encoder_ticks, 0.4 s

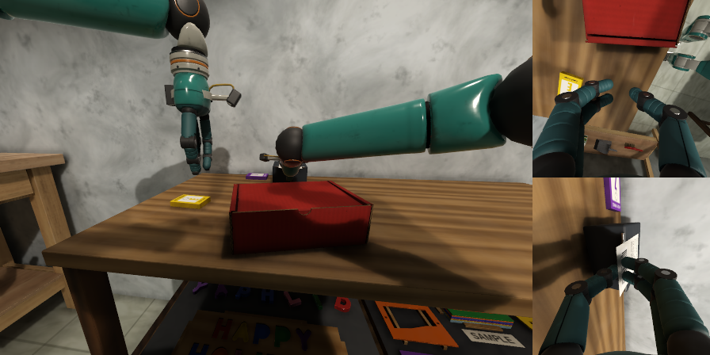R joints 94 28 -74 65 6 -58 89, 784 -37 77, 93 -4 -37, 37 -1 93, 0, tips 0 -9 146, 12 8 147, -12 8 147. L joints 107 59 -72 95 -82 93 -109, 520 152 134, -3 0 -100, -98 -19 3, 22, tips 0 20 146, 12 -19 147, -12 -19 147. Torso joints 414. Base. Head 3 14. Camera 193 6 194, 97 6 -25, 6 -100 0
3112,2362,1203,2786,2121,1384,3058,0,0,-9,146,12,8,147,-12,8,147,3271,2722,1231,3131,1117,3103,808,22,0,20,146,12,-19,147,-12,-19,147,414,0,0,2048,2086,2213

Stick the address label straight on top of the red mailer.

3118,2390,1196,2860,2135,1335,3063,0,0,0,142,12,1,144,-12,0,143,3268,2720,1230,3129,1116,3101,806,22,0,19,145,12,-19,147,-12,-19,147,415,0,0,2048,2086,2213
